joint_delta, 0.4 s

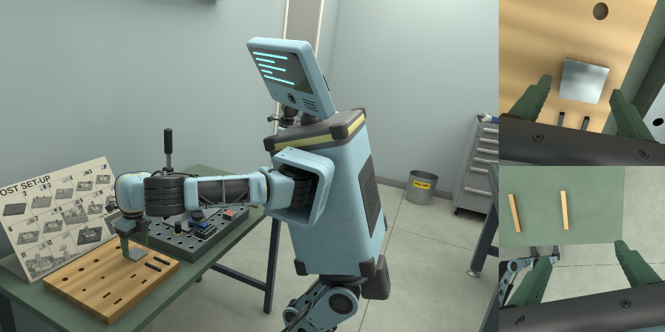R joints 109 95 -76 128 95 -93 27, 343 -435 205, 14 2 -99, 13 -99 0, 79. L joints 116 52 -115 89 94 -69 34, 523 351 35, 0 -1 -100, -4 -100 1, 73. Torso joints 456. Base. Camera -217 1086 719, 40 -85 -35, -89 -45 6

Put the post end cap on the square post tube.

L478490497491483518507500 B500500500
